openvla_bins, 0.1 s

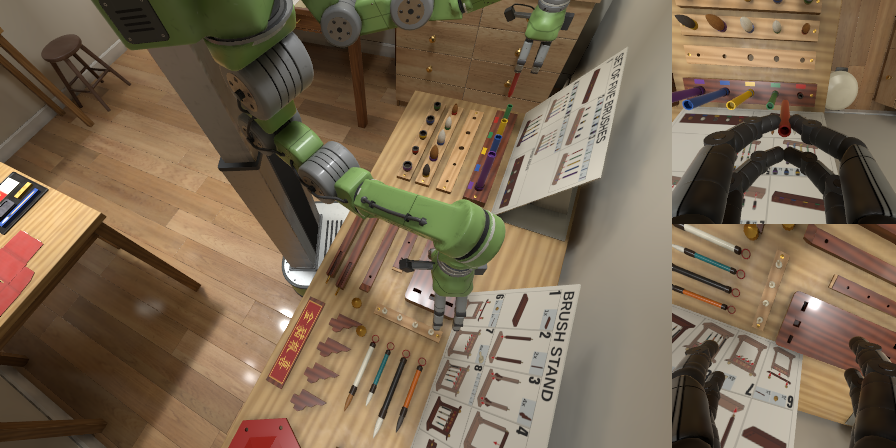R 219 132 683, 15 47 87, 7 -88 47, 126, tips 18 -74 147, 18 74 147, -18 74 147, -18 -74 147. L 486 -400 850, 14 48 87, 43 -82 38, 6, tips 19 12 146, 18 -11 146, -18 -6 144, -18 6 144. Base. Camera 866, -15 -47 -87

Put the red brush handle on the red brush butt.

128 128 128 128 128 128 255 128 128 128 128 128 128 128 128 128 128 128 128 136 128 142 128 130 129 0 128 128 128 128 128 128 128 128 128 128 128 128 128 128 128
